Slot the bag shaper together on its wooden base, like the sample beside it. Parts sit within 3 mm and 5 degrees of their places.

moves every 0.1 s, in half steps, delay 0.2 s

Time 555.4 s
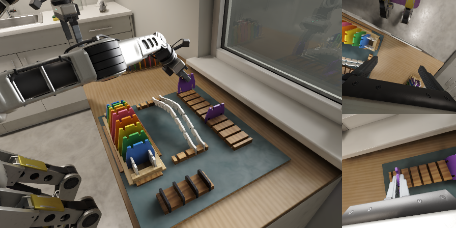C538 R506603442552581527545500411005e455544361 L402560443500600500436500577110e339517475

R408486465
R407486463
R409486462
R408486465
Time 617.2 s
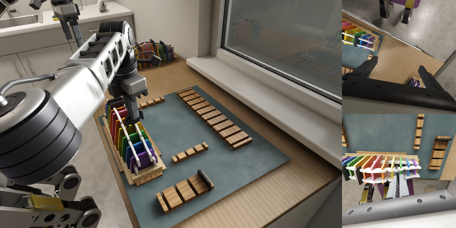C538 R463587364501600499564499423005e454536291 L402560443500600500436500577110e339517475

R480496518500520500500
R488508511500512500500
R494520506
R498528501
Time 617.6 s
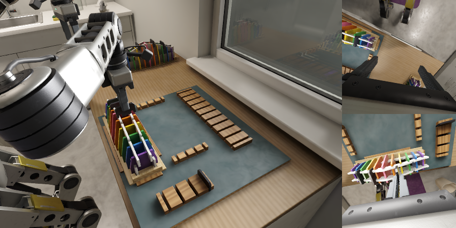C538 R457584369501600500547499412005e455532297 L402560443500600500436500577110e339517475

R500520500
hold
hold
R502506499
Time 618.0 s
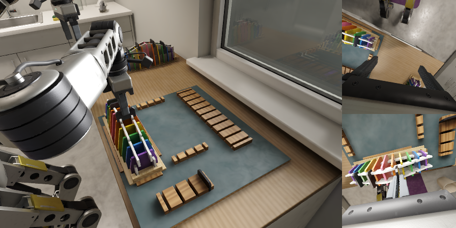C538 R457588369501600500546499411005e456533297 L402560443500600500436500577110e339517475

R502512499501502502500
R500516500
R501516502
R500516500
R500516500
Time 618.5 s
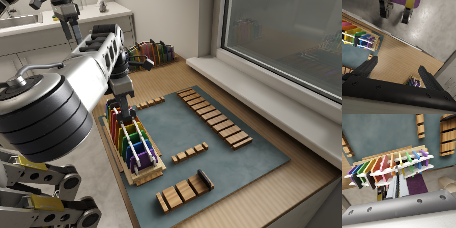C538 R457591369500600500545500411005e456534297 L402560443500600500436500577110e339517475

R500518500
R500518500
hold
hold
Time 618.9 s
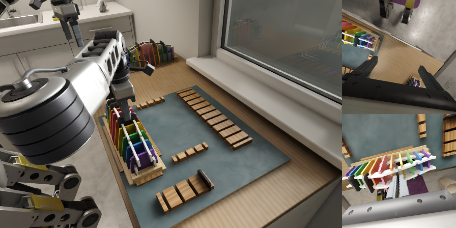C538 R457594369500600500545500411005e456535297 L402560443500600500436500577110e339517475

hold
R500506500500500500511
hold
hold
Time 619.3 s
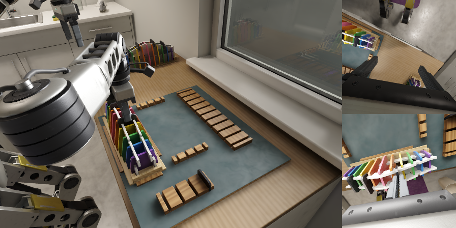C538 R457595369500600500545500411007e456536297 L402560443500600500436500577110e339517475

hold
R502486499500498500500
R503462498500496500500
R513452490500490500500e492484491
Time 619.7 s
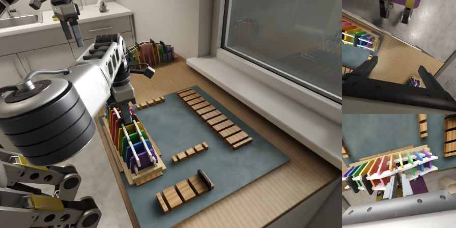C538 R457595369500600500545500411016e456536297 L402560443500600500436500577110e339517475

R529460481500478500500
R543486471500464500500
R555512464500454500500
R561528461500448500500
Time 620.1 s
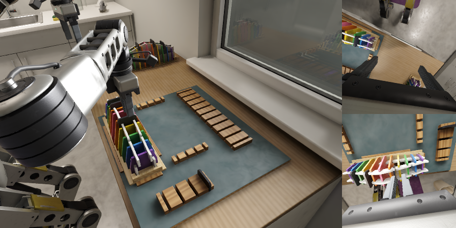C538 R461587366500600500556500417016e455534295 L402559443500600500436500577110e339517475

R561534458500446500500
R561534458499448498500
R562534460501448497500
R562532460502446499500
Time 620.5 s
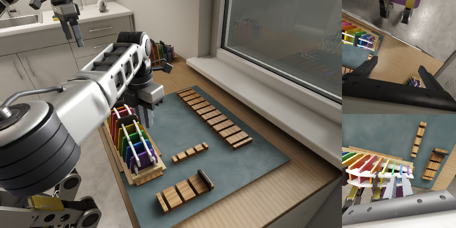C538 R474593358499600500583501444016e453539290 L402560443500600500436500577110e339517475

R563532457500446500500
R562532460499446498500
R562534460499448498500e500502500
R561534458500448500500
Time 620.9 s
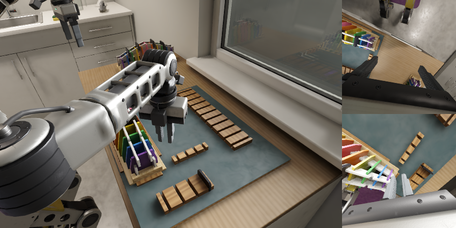C538 R488600349500600500598500480016e452542287 L402560443500600500436500577110e339517475

R562532460500446500500
R561532461500446500500
R559530462499450498500
R548526468499458498500
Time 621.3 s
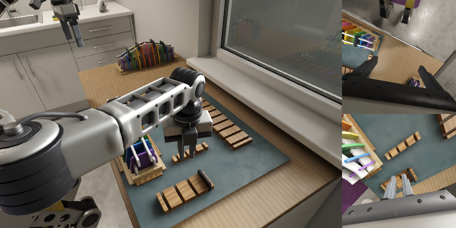C538 R501607340499600500598501518016e453543287 L402559443500600500436500577110e339517475

R534518478499470498500
R519516489502482499500
R507524496
R502524499
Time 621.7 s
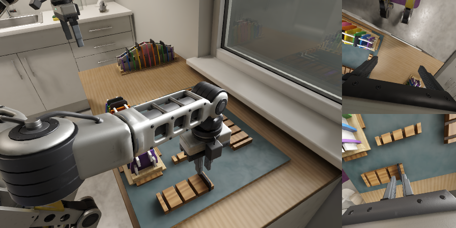C538 R510612334500600500590500544016e454545290 L402560443500600500436500577110e339517475

hold
R500502500
hold
hold
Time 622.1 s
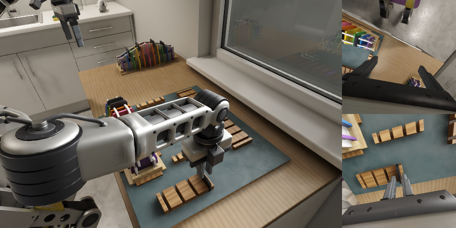C538 R511616334500600501589500546016e455546291 L402560443500600500436500577110e339517475

R499508498
R501516497
R501522497
R500522500
R498516501
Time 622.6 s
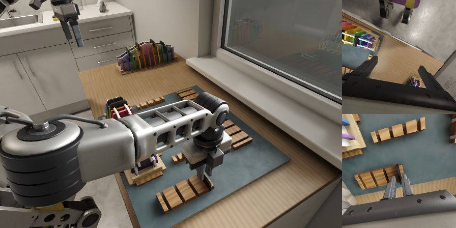C538 R511618334500600501589500546016e455546291 L402560443500600500436500577110e339517475

R500508500498500501484
R500504500
hold
hold
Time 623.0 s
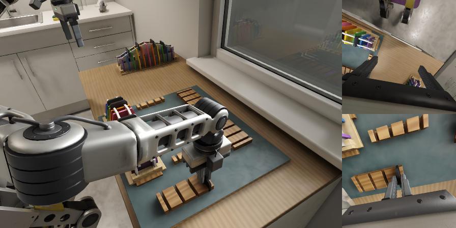C538 R511621334500600500589500546005e455547292 L402560443500600500436500577110e339517475

R500500500
R500490500
R500476500
R500458500
R497448502500502500500
R491462505500508500500
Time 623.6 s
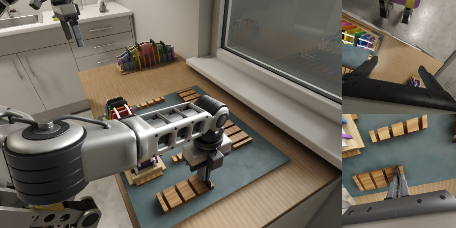C538 R511619334499600500589501546005e455547292 L402560443500600500436500577110e339517475

R483482507500516500500
R475490512500524500500e494494490
R468488516500532500500e488492484
R458484519500542500500e487492482
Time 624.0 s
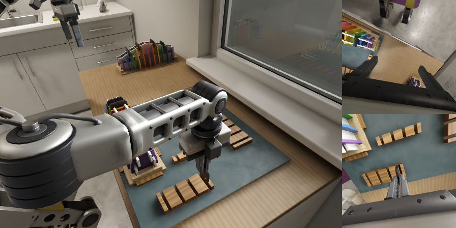C538 R509611334500600500592500540005e454545290 L402560443500600500436500577110e339517475

R451480523500548500500
R446476526500550500500
R445478525501552502500
R446474526501552502500
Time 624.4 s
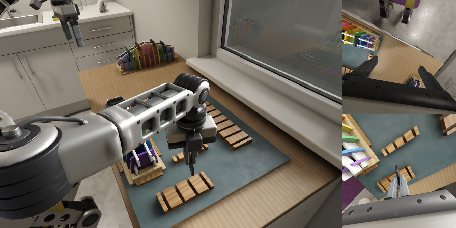C538 R500607339500600500599500512005e452544286 L402560443500600500436500577110e339517475

R446472526500554500500
R446470526500554500500
R446470526501554502500
R446470526501552502500
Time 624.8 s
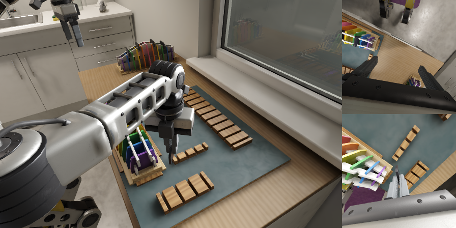C538 R488602344500600500596500473005e450544283 L402560443500600500436500577110e339517475

R446470526500552500500
R446470526498552501500
R448472525499550503500
R455476521501544502500
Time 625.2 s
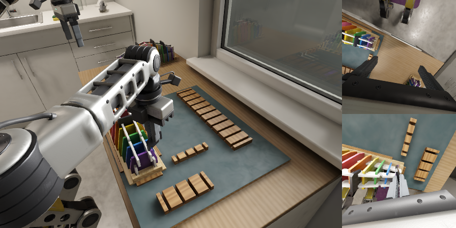C538 R477595350501600500579500439005e449543283 L402560443500600500436500577110e339517475

R462480517500538500500
R471492514500530500500e502484508
R481504511500520500500e501490502
R490516506500512500500
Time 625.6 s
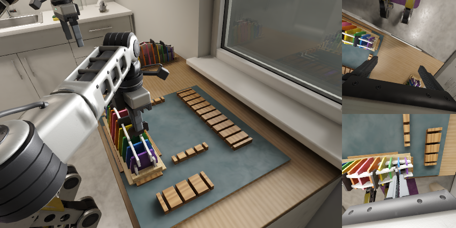C538 R467590354500600500555500416005e450541284 L402560443500600500436500577110e339517475

R495526503
R498520501
hold
hold
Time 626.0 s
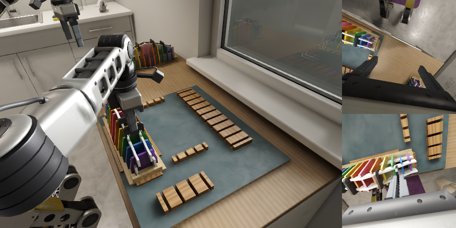C538 R464593356500600500546500411005e451540285 L402559443500600500436500577110e339517475

hold
R502506499
R500512500
R500516500
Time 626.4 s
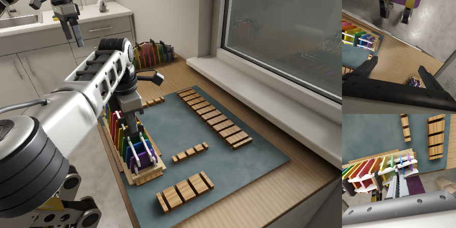C538 R464594356500600500546500411005e451541285 L402560443500600500436500577110e339517475

R500516500
R500516500
R500518500
R500518500
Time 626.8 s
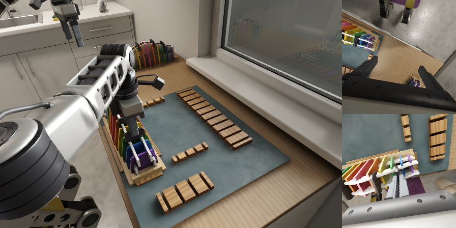C538 R464597356500600500546500411005e451541285 L402560443500600500436500577110e339517475

R500518500
hold
R500506500
hold
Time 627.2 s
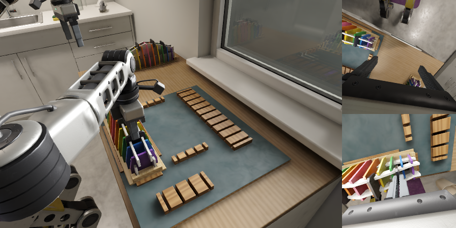C538 R464600356500600500546500411005e451542285 L402559443500600500436500577110e339517475

hold
R500506500501500502511
hold
hold
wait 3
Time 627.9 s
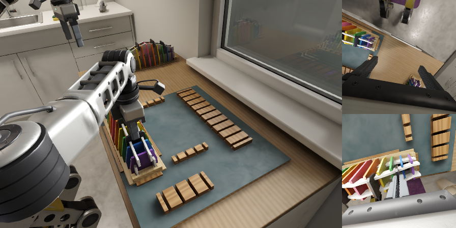C538 R464600356500600500546500411005e451542285 L402560443500600500436500577110e339517475

hold
hold
R500490500500500500495
R500470500
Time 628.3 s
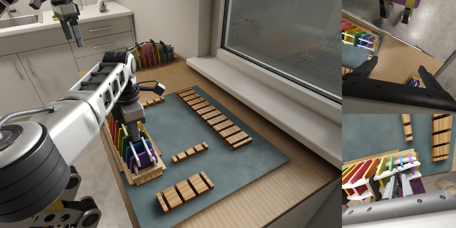C538 R464601356500600500546501411016e451542285 L402560443500600500436500577110e339517475

R500448500500500500522
R500428500
R500416500500500500537
R500412500
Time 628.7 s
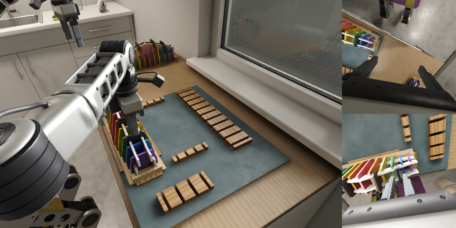C538 R464593356500600500546501411033e451541285 L402559443500600500436500577110e339517475

R500420500500500500511e500472507
R500438500
R500462500
hold
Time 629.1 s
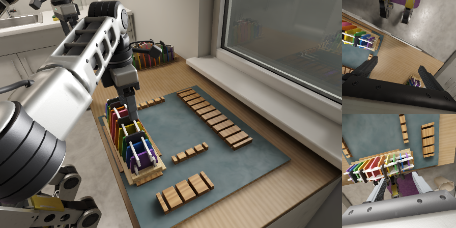C538 R464575356500600501546501411070e451537286 L402560443500600500436500577110e339517475

hold
hold
R500500500
hold
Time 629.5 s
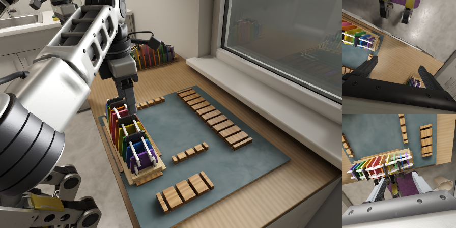C538 R464572356500600501546501411070e451535287 L402559443500600500436500577110e339517475

hold
hold
hold
hold
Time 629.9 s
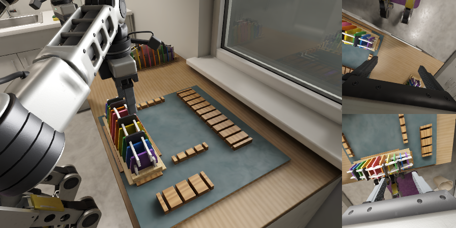C538 R464572356500600501546501411070e451535287 L402559443500600500436500577110e339517475

hold
hold
hold
hold
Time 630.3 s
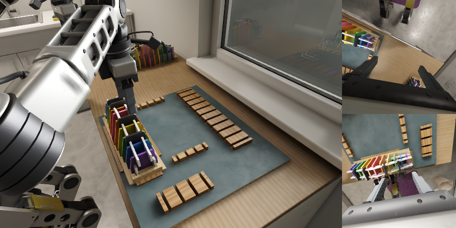C538 R464572356500600501546501411070e451535287 L402560443500600500436500577110e339517475

done
